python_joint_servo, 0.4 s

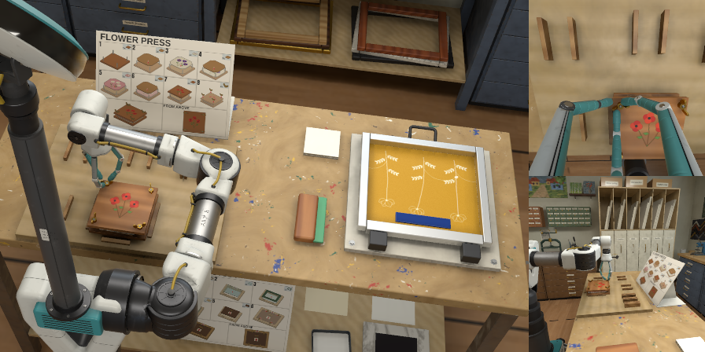R joints 92 10 -82 97 89 -98 -152, 545 109 78, 0 0 -100, -51 -86 0, 18, tips 0 -16 199, 14 8 200, -13 7 200. Torso joints 306. Base. Camera -651 -411 1695, 62 3 -78, 12 -99 6
arm.servo_j([1.606, 0.172, -1.436, 1.702, 1.546, -1.709, -2.651])
arm.gripper.move(0.018)
arm.move_thumb(0.000, -0.016, 0.199)
arm.move_index(0.014, 0.008, 0.200)
arm.move_middle(-0.013, 0.007, 0.200)
torso.move(0.306)
base.move(0.000, 0.000, 0.000)

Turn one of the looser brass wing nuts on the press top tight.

arm.servo_j([1.601, 0.184, -1.430, 1.700, 1.546, -1.709, -1.797])
arm.move_thumb(0.000, -0.015, 0.199)
arm.move_index(0.014, 0.008, 0.199)
torso.move(0.305)
